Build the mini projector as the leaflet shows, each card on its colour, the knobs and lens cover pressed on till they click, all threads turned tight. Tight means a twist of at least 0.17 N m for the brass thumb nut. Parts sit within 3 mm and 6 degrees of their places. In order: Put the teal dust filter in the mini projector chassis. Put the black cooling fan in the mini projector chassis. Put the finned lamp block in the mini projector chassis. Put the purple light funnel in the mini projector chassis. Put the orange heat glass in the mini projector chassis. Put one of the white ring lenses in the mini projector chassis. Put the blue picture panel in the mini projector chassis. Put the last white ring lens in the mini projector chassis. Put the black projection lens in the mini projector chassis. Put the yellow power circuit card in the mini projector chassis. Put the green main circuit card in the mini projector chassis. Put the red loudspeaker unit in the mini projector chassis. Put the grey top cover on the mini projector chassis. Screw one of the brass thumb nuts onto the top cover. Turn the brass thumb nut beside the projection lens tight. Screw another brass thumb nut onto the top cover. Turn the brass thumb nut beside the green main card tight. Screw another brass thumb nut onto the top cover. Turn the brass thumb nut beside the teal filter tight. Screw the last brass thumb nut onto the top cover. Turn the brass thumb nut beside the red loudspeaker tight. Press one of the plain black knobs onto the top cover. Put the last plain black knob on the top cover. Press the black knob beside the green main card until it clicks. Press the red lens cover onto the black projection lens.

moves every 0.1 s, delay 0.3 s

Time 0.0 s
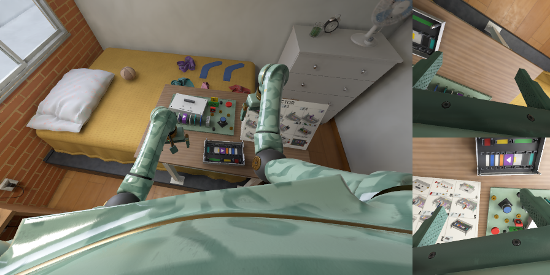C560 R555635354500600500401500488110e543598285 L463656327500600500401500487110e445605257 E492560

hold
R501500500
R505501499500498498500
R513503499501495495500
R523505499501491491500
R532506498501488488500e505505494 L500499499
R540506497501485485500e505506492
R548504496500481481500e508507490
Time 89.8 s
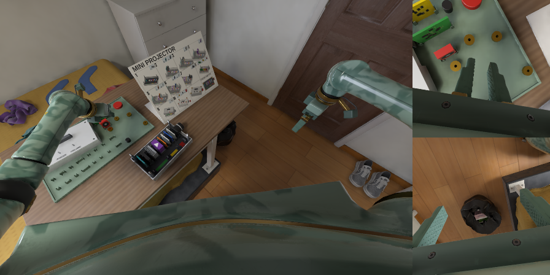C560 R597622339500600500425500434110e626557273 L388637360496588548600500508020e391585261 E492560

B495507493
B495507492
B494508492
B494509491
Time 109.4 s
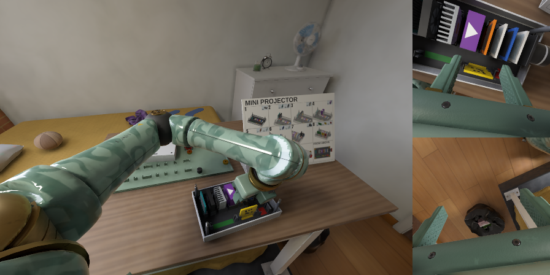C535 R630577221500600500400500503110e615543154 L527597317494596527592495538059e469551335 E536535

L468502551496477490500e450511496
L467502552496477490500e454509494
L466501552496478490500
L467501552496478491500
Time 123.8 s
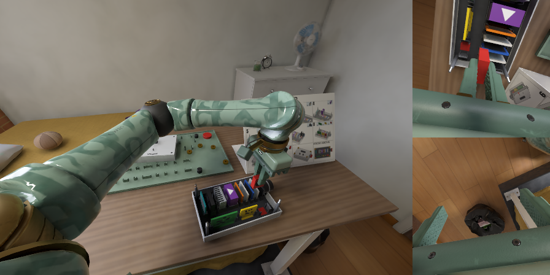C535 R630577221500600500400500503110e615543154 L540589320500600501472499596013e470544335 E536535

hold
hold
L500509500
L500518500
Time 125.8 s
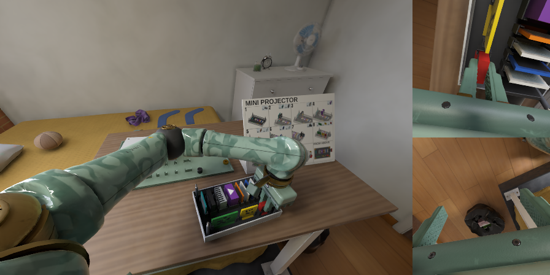C535 R630577221500600500400500503110e616543154 L545612315501600500472500596013e475560331 E536535

hold
hold
hold
hold
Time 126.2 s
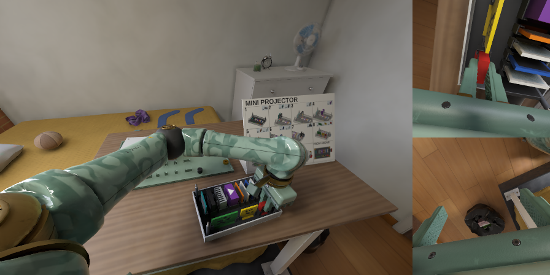C535 R630577221500600500400500503110e616543154 L545612315501600500472500596013e475560331 E536535

hold
hold
hold
hold
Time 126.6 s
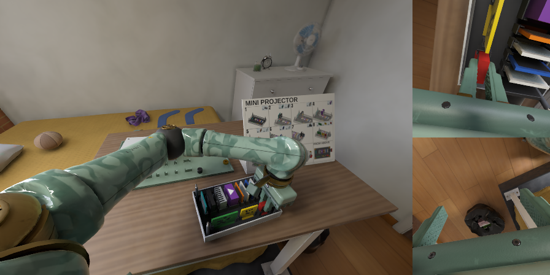C535 R630577221500600500400500503110e616543154 L545612315501600500472500596013e475560331 E536535

hold
hold
hold
hold
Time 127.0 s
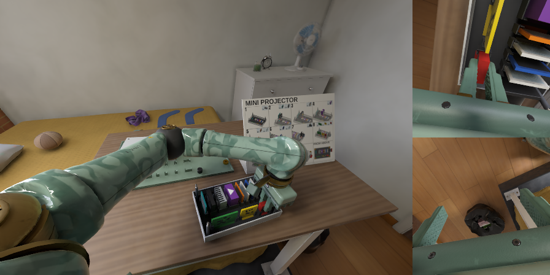C535 R630577221500600500400500503110e616543154 L545612315501600500472500596013e475560331 E536535

hold
hold
hold
hold
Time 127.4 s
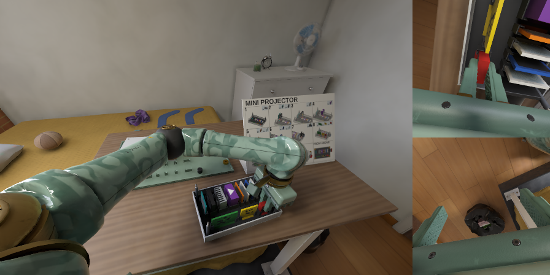C535 R630577221500600500400500503110e616543154 L545612315501600500472500596013e475560331 E536535

hold
hold
hold
hold
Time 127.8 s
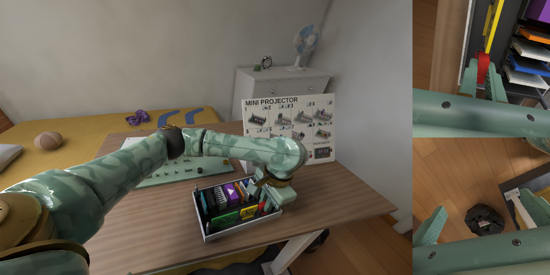C535 R630577221500600500400500503110e616543154 L545612315501600500472500596013e475560331 E536535

hold
hold
hold
hold
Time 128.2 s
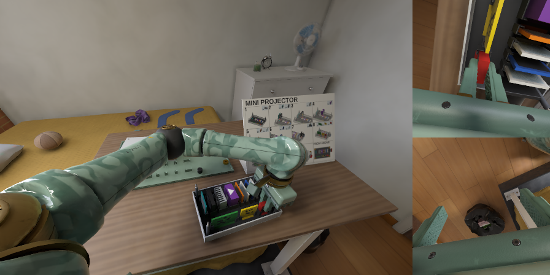C535 R630577221500600500400500503110e616543154 L545612315501600500472500596013e475560331 E536535

hold
hold
hold
L500502500500500500510
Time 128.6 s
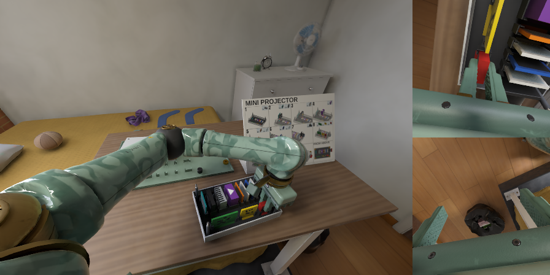C535 R630577221500600500400500503110e616543154 L545612315501600500472500596013e475560331 E536535

L500502500500500500506
L500501500
L500490500
L499477500
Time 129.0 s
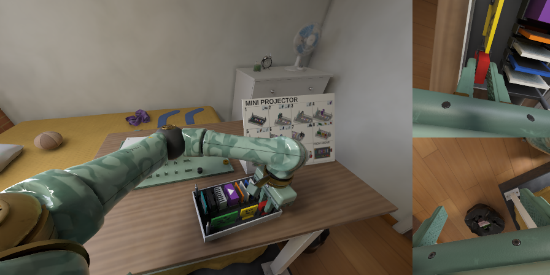C535 R630577221500600500400500503110e615543154 L545612315500600500472500596023e475560331 E536535

L490466506
L477462515500502500500
L461469526e462484513
L450481533500503500514
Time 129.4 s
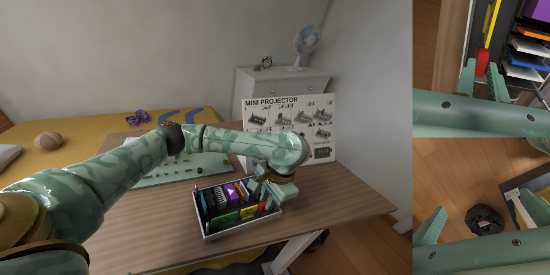C535 R630577221500600500400500503110e615543154 L545606315501600500472500596019e475557332 E536535

L444492537500503501500
L443496538500503501500
L443498538499503501500
L442499538500503501500
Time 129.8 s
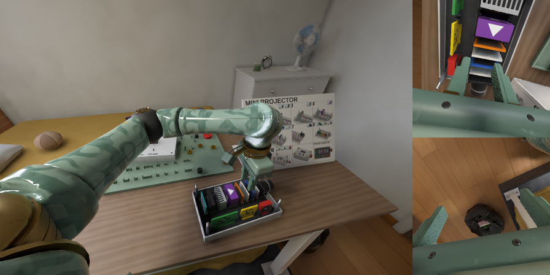C535 R630577221500600500400500503110e615543154 L528595326501600500475500597033e460550337 E536535

L442499538500503501500
L442499538500503501500e451503488
L443499538500503500500
L443500538500502500500
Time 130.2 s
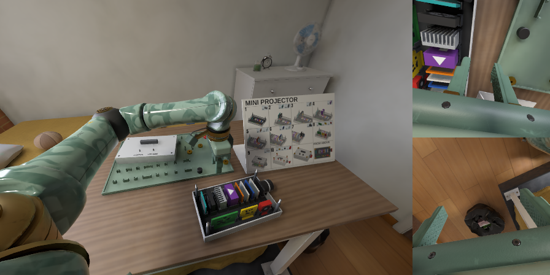C535 R630577221500600500400500503110e615543154 L505594342501600500479500598033e436550337 E536535

L443499538501502501500
L444499537501503501500
L444499537500503501500
L444499538500503501500
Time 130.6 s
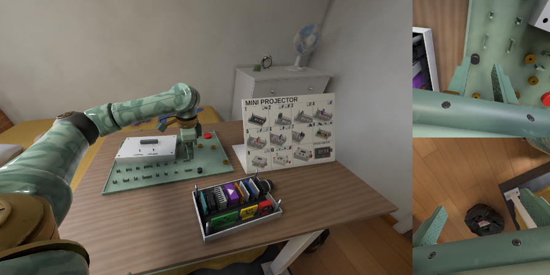C535 R630577221500600500400500503110e615543154 L481594359501600500483501599033e417550332 E536535

L443499538501503500500
L444498537501503500500
L449498534
L456499530501502501500
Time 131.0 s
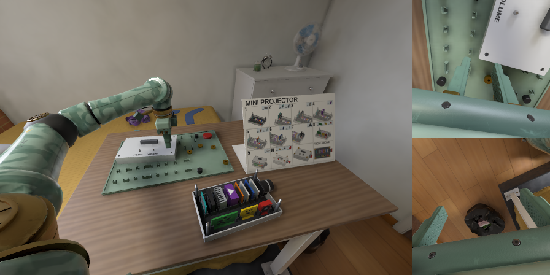C535 R630577221500600500400500503110e615543154 L458594375500600499488501599033e406548326 E536535

L465500524501502501500
L473499518
L485499511
L494500505
